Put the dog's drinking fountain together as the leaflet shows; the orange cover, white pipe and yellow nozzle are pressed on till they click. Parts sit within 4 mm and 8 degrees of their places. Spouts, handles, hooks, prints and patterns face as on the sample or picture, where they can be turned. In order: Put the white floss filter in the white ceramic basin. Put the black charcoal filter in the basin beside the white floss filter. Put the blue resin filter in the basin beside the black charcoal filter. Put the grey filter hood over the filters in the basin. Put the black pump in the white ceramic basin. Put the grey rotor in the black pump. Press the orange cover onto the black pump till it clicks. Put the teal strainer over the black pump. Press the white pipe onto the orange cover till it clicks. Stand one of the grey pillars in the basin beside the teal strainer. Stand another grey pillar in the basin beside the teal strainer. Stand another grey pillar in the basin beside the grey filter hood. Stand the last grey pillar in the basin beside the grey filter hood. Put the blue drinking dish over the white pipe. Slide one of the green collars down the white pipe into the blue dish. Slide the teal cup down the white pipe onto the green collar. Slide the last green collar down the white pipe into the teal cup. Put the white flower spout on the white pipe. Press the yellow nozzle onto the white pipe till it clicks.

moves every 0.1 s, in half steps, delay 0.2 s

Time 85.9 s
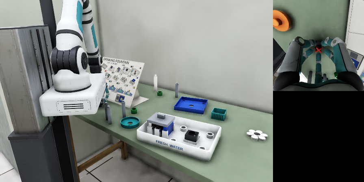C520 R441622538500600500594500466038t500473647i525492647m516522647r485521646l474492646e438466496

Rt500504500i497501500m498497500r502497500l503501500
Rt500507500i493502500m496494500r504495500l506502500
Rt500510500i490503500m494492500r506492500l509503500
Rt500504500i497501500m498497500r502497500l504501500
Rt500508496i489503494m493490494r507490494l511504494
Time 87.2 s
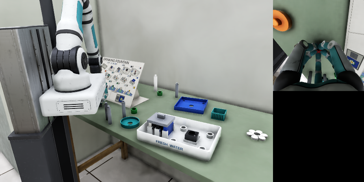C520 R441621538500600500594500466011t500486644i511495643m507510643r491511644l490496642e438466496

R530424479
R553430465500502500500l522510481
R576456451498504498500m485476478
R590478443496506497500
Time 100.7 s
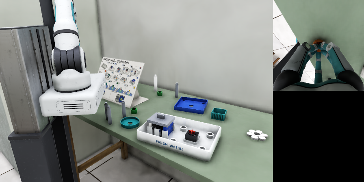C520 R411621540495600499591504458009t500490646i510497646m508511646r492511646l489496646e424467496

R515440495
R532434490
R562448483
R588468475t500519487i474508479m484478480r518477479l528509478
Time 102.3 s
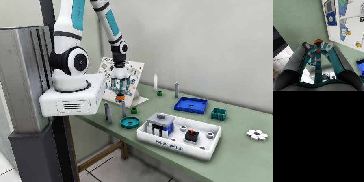C520 R478603521495600500591504458009t500490646i510497646m507511645r492511646l489496646e448457471

R594492440
R591492435
R588492429
R585492424
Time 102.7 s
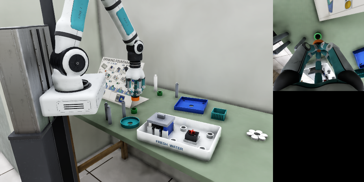C520 R498601509495600500591504458009t500490646i510497646m507511645r492511646l489496646e455457468

R581492421499498496500
R576494418
R571494413498500498500
R569492411
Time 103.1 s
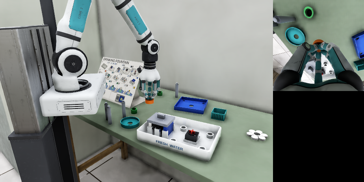C520 R518600490496600500591503459009t500490646i510497646m507511645r492511646l489496646e462458462

R566492408t499524482m478473471r523472470
R560494405
R558494405
R560492405
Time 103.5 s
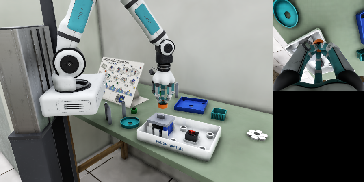C520 R532598471496600500591503458009t500490646i510497646m507511645r492511646l489496646e468460456

R560492403
R558494403498500498500
R556498406
R553504412
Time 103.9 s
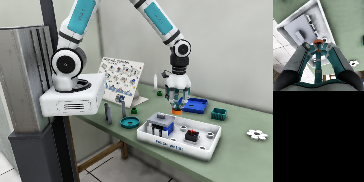C520 R545597451497600500591503458009t500490646i510497646m507511645r492511646l489496646e475462449

R543528431
R527550452
R513552476
R503538492
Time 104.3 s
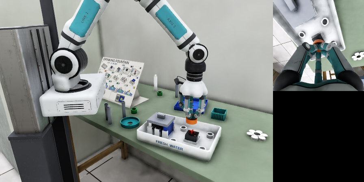C520 R554601436497600500591503458009t500490646i510497646m507511645r492511646l489496646e481466444

R498520500
hold
hold
hold
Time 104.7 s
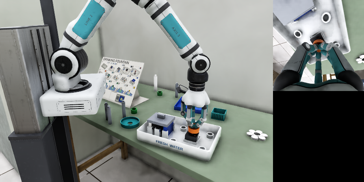C520 R555608435497600499591502458009t500490646i510497646m507511645r492511646l489496646e488471442

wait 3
R496498499
Rt499524482i467510470m478473470r524472469l534512468
Rt499524482
Rt499524482
Rt499524483i467510471l534511469
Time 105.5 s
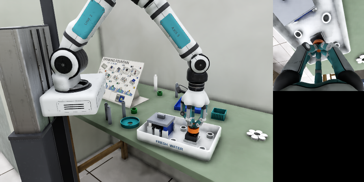C520 R555608435498600499591502458009t500490646i510497646m507511645r492511646l489497646e487471443

R496500499t499524483m477473470
R492504501498500500500t499524483
R492510501t499524483
R496516501t499524483
R498520500t499524483
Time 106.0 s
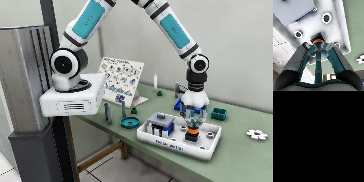C520 R554609435498600498591501458009t500490646i510497646m507511645r492511646l489497646e488471443

R498520498t499524483
R498522498t499524483r524472470
R498528500t500525481i467511470m480472472r521471471
R498532500500500500500
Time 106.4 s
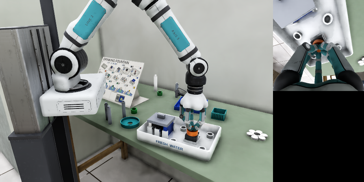C520 R554612435498600498591501458009t500490646i510497646m507511645r492511646l489497646e489472443

hold
hold
R498520500
R498508500
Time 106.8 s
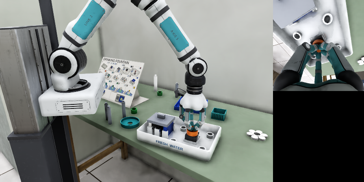C520 R554612435499600498591500459009t500490645i510497645m507511645r492511646l489497646e489472443

R498498500
R498488500
hold
R496490497
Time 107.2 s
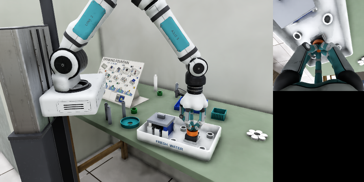C520 R554612435498600498591501459009t500490645i510497645m507511645r492511646l489497646e489472443

hold
hold
hold
R500504500
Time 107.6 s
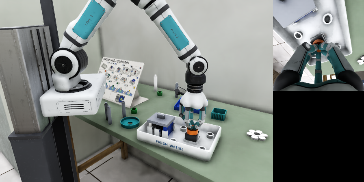C520 R554610435498600498591501458009t500490645i510497645m507511645r492511646l489497646e488471443

R498510500
hold
R498500498
hold
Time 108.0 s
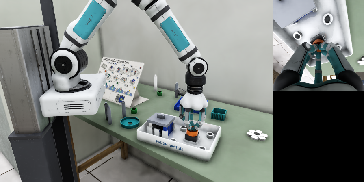C520 R554612435498600498591501458009t500490645i510497645m507511645r492511646l489497646e489472443

hold
Rt500495498i502499499m502502499r500501498l499500498
Rt500490499i507498500m504506500r496506500l493498500
hold
Rt500490499i507498500m504506500r496506500l493498500
Rt500488499i507498499m504506499r496506499l493498499
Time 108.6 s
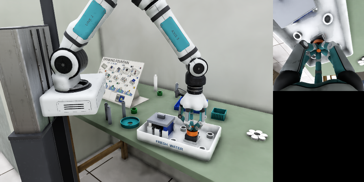C520 R554612435498600498591501458017t500484644i513496645m510514645r490514645l486495645e489472443

Rt500485501i507498499m504506499r496506499l493498499
Rt500484503i507498499m504506499r495506500l493498499
Rt500488503i508497501m506508501r494508502l491497501
Ri510496502m507509502r493509502l490496502
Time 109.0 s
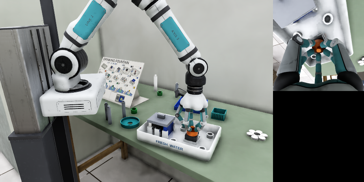C520 R554612435498600498591501458041t500467645i522493644m514521644r485521644l477493644e489472443

Ri511496502m508510502r493510501l489496502
Rt500498500i511496502m506508502r495507501l489496502
Ri509497501
R498496500m502502501
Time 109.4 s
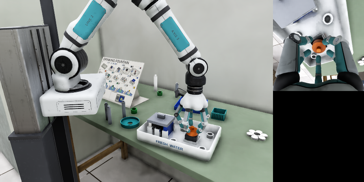C520 R554612435498600498591501458060t500460647i532490646m521530646r478530646l467489646e489472443

R498478500t500497500i506498500m503503500r498503500l495498500
R502458502t500493500i508497500m504506500r496506500l493498500
R514442515t500490500i510497500m506508500r494508500l491497500
R531438532500502500500m505507500r495507500l492497500
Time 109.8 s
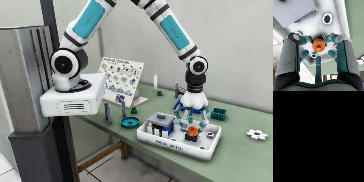C520 R554608435498600498591501458070t500457646i541487646m525535646r475534647l459487647e486470443

R550466552500504500500
R563500564500506498500l497499500
R569520569502506498500
R569522569502506498500
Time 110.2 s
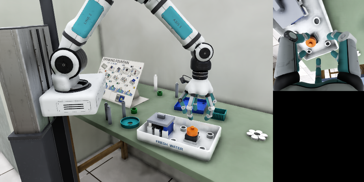C520 R562600444498600498590501457086t500449646i548485646m530541646r470541646l452484647e486469446

R567524569
R567524569500504498500
R567524569500506498500
R567524569502506498500
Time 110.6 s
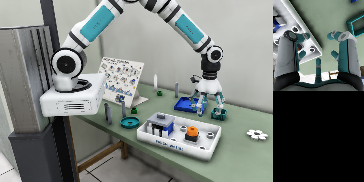C520 R577605459498600499588501453086t500449646i548485646m530542646r470541646l451484647e497479452

R567524569502506498500
R567522567
R562520562501504496500
R555518557503504496500
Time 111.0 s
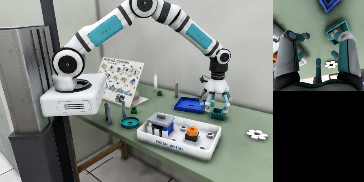C520 R594611476499600499586501449086t500449646i548485646m530542646r470541646l451484647e509496461

R539514540502504498500
R524508525
R510502510
R502498502
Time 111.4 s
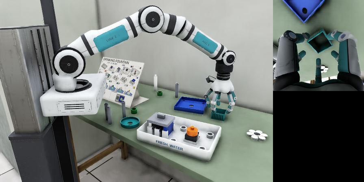C520 R603615485499600500585500447086t500449646i548485646m530542646r470541646l451484647e513506465

hold
hold
R498512498
R498524498500500498500
R498528498
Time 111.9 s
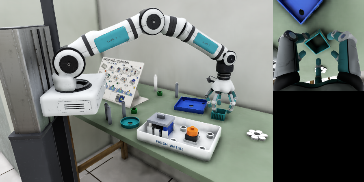C520 R604615486500600500585500447086t500449646i548485646m530542646r470541646l451484647e514508466

R498522498
hold
R498502498
hold
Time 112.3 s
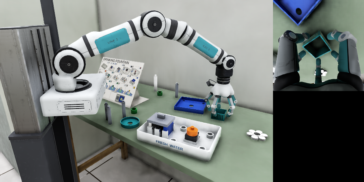C520 R604621486500600500585500447086t500449646i548485646m530542646r470541646l451484647e515511466

hold
Rt500501500i499500500m499499500r501499500l502501500
Rt500505500i495501500m497496500r503496500l505502500
Rt500508500i492502500m495493500r505493500l508503500
Rt500511500i490503500m494491500r507491500l510503500
Rt500511500i489504500m493490500r507490500l511504500
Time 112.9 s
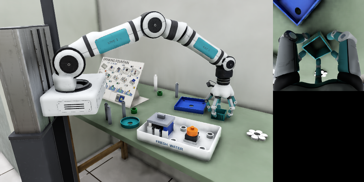C520 R604621486500600500585500447082t500451646i546485646m529540646r471539647l454485647e515511466

Rt500502500i499501500m499499500r501499500l502500500
Rt500510496i488504496m491488495r509488495l513504495
Rt500521491i474508488m483476487r517475487l527509487
R498494498t500529487i464511481m477468480r523467480l536512480
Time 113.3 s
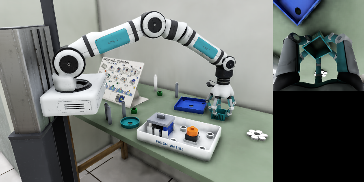C520 R604621486500600500585500447069t500457647i539487647m525535647r475534647l461487647e515511466

R498474498m480470482r520469481l534511482
R498448498m482470483r519469482l534510482
R496418497m491471486r509470485
R496398499m496471488r504470487
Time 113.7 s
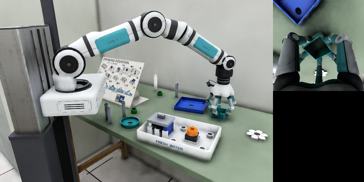C520 R604620486500600500585500447060t500458646i537488645m516532644r484532644l463489645e515510466

R498386500m497470488r503469487
R498386498m498469488r502469487
R496386497
R488392498m499469488r501468488
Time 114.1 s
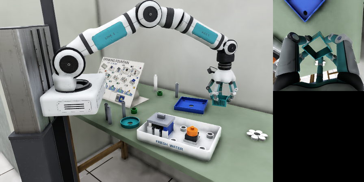C520 R604597486501600500585499447059t500458646i537488645m514532643r486532643l463488645e509497465

R456426496i466512482m500469488r499468488l535511482
R418464495i465512481m501468487
R395486495t500529487m502468488r498467487l535512481
R387494494500502502500
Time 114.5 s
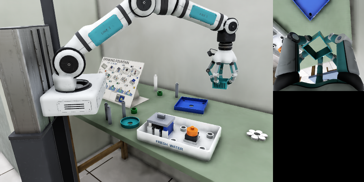C520 R601579486501600500585499447059t500458646i537487645m515531644r485531644l463488645e504489464

R386498487i465513481m504468488r496467487l535513481
R390500480
R397498463502500502500m506467488r494466487
R407498442
